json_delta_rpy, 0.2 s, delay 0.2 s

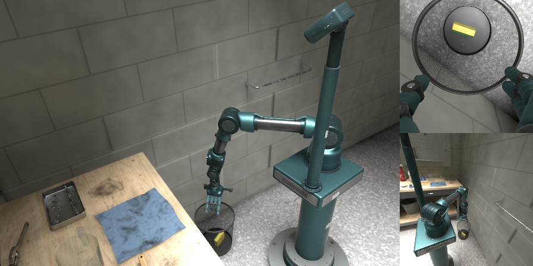R 448 356 403, 1 0 -100, -65 76 0, 99, tips 0 -60 144, 35 99 132, 12 57 146, -12 57 146, -35 102 129. Camera -678 1116 1826, 71 -43 -56, -56 -82 -7

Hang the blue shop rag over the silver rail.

{"arm": {"position": {"x": -5.7, "y": 7.5, "z": 55.5}, "rotation": {"roll": 0.2, "pitch": -0.1, "yaw": 2.1}, "grip": 0.58, "thumb": {"thumb_x": 0.0, "thumb_y": 4.6, "thumb_z": 0.0}, "middle": {"middle_x": 0.0, "middle_y": -6.4, "middle_z": 0.0}, "ring": {"ring_x": 0.0, "ring_y": -6.4, "ring_z": 0.0}}}
